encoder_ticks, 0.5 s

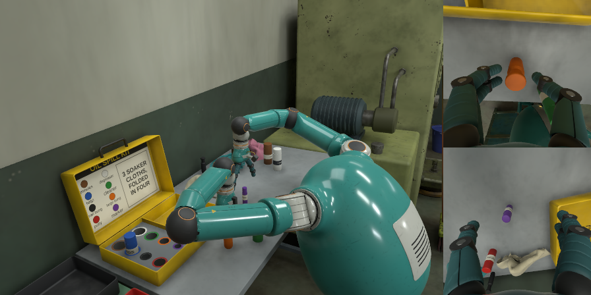R joints 129 41 -71 97 107 -96 -3, 439 20 990, 0 0 -100, 0 100 0, 126, tips 0 -75 146, 12 74 147, -12 74 147. L joints 89 94 -41 143 -71 94 -6, 326 249 929, 0 0 -100, 17 -99 0, 50, tips 0 34 145, 12 -33 147, -12 -33 146. Torso joints 383. Base. Camera -382 1005 1643, 64 -68 -37, -74 -67 -6
3512,2511,1236,3155,3267,954,2012,126,0,-75,146,12,74,147,-12,74,147,3064,3117,1577,3671,1245,3112,1981,50,0,34,145,12,-33,147,-12,-33,146,383,0,0,2048

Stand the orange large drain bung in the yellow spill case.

3512,2511,1236,3155,3267,954,2012,126,0,-75,146,12,74,147,-12,74,147,3062,3118,1576,3672,1243,3111,1980,39,0,29,145,12,-28,147,-12,-28,146,383,0,0,2048
